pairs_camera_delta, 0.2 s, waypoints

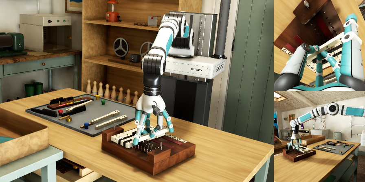R 44 152 1218, -5 96 28, -70 -23 68, 7, tips 0 -13 145, 100 -32 140, 7 9 145, -6 9 145, -89 -29 145. Base. Camera 1358, 5 -96 -26

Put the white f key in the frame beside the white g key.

position x=+0 y=+6 z=+2 rotation rx=-0.3 ry=-0.6 rz=-0.2 grip=+3 thumb thumb_x=+0 thumb_y=+27 thumb_z=-21 index index_x=+0 index_y=+0 index_z=+0 middle middle_x=-7 middle_y=-22 middle_z=-15 ring ring_x=+8 ring_y=-22 ring_z=-16 little little_x=+0 little_y=+0 little_z=+0 | base forward=+0 left=-1 turn_left=+0.0
